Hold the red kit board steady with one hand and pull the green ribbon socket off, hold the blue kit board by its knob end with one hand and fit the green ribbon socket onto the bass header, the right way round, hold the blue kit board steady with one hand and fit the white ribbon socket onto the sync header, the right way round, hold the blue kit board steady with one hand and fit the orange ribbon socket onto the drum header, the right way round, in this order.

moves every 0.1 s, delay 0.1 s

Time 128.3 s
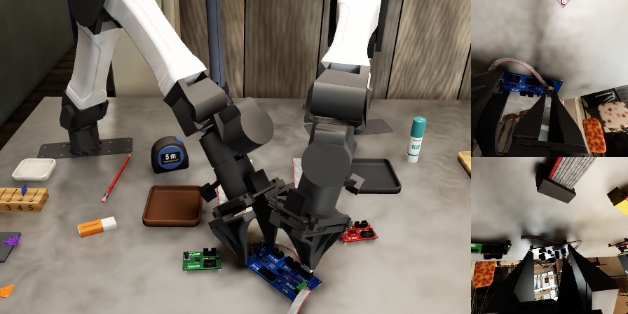C531 R509634395543575450574502567059 L524627384470589465570495429011

hold
L502497499
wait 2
L501495501500499501500
L500493503500499502500
hold
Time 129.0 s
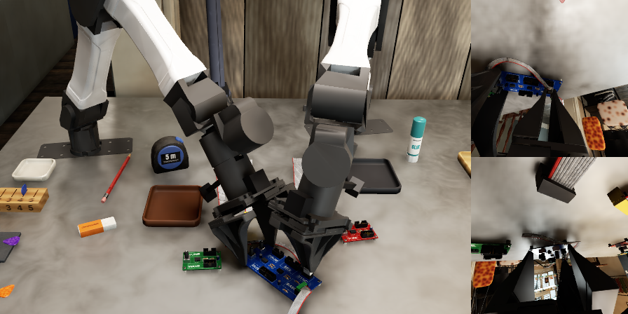C531 R509634395543575450574502567059 L524627383470588463570495429011

L500493503
L500493502499500501500
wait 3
L500501501501500500500
L501508502502500500500
L501509502502500499500
L500510502
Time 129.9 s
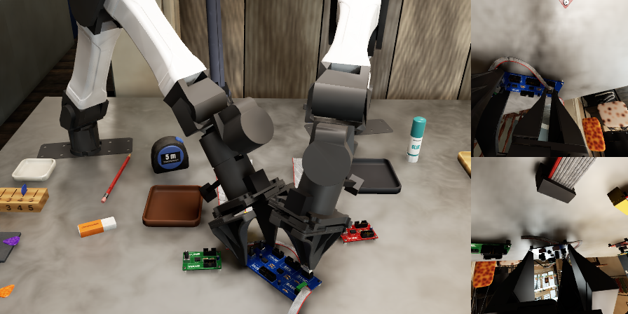C531 R509634395543575450574502567059 L523627384469588464570496429011

hold
L501511502
L501511502503500499500
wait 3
L503515506505500498500
L504521510507500498500
L505528515510500497500
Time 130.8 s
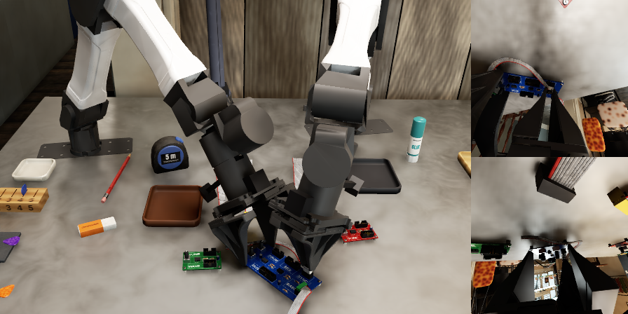C531 R509634395543575450574502567059 L524628384469588464570496429011

L507534520512500495500
L509540526515500494500
L512547531518499493500
L515553537521499492500
L517558541523499491500
L515558543524499491500
hold
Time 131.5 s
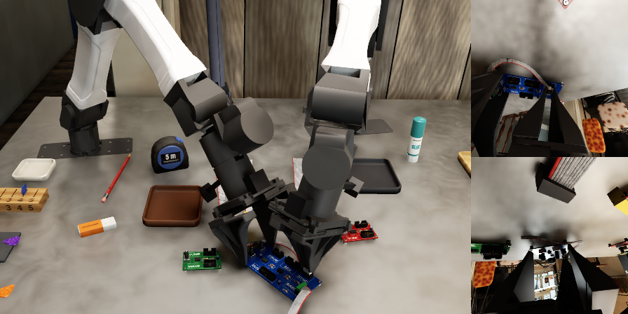C531 R509634395543575450574502567059 L523630385470589466570496429011

L517557542523499491500
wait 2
L519562551526499490500
L523567559529499489500
L526574568533499487500
L529581577538499485500
L533588585542498484500
L535593594546498482500
L538598603550498480500
L543603610553498479500
L544604611554498479500
L543603612
hold
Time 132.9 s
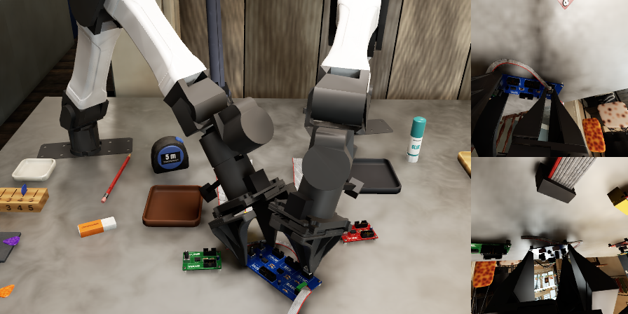C531 R509634395543575450574503567059 L524632386470590467570497429011

hold
hold
L542598610552498479500
L538592600548498481500
L535586588543498483500
L531578577538498485500
L525569566533499487500
L522560555528499489500
L520552546523499491500
L518553547523499491500
L518554547
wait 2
L513540534518499493500
L508527523512500495500
L507517515508500497500
L505508509504499498500
L501499503501500499500
L500491496497500501510
L499490496497500501509
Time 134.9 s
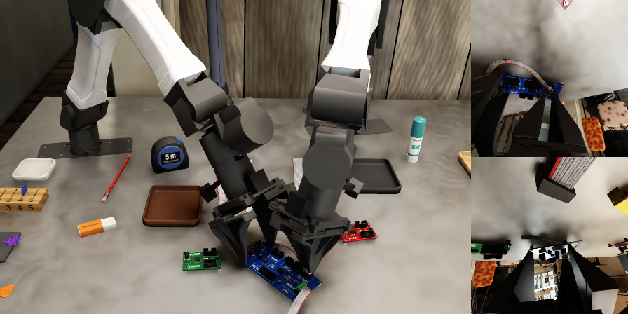C531 R509634395543575450574503567059 L523629384469588463570495429011

L498491497
hold
hold
L499492499500499500500
L499493500502498498500
L498493498506495497500
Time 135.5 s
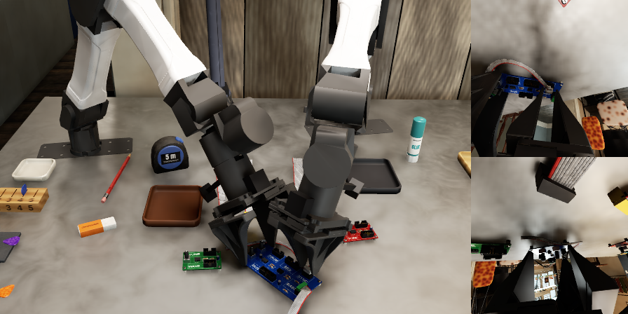C531 R509634395543575450574503567059 L523628384469588463570495429020

L496498496509493496500
L496504497510493496500
L497508501510494496500
L499508503508496497500
hold
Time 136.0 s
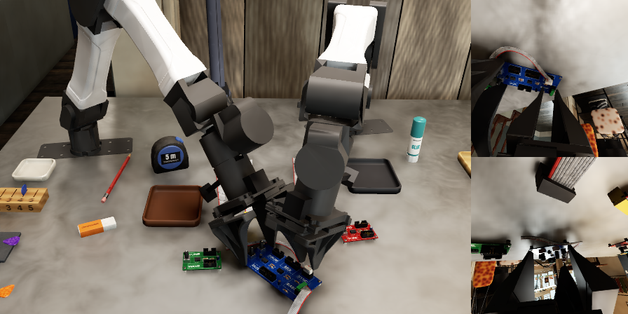C531 R509634395543575450574503567059 L523625382475592468576498435020

hold
hold
L499503500501499499500
hold
hold
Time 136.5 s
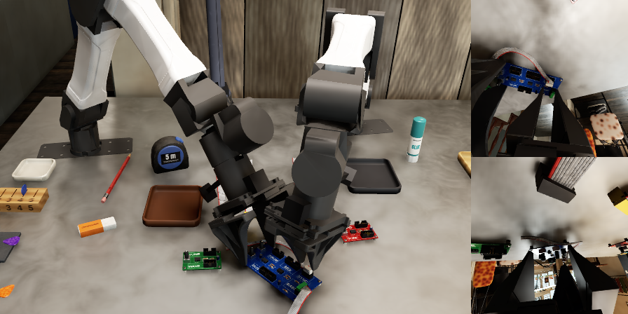C531 R509634395543575450574503567059 L523626383477593471577499436020

L499503501501500499480
hold
hold
hold
L498505501
